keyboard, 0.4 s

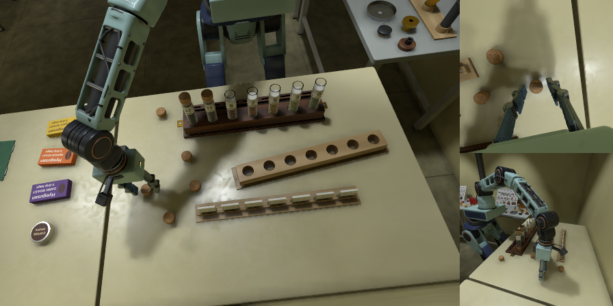R -295 692 238, 1 100 0, -100 1 -9, 52. Base. Camera 728, -7 90 44, 100 8 0

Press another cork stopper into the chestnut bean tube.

> x47
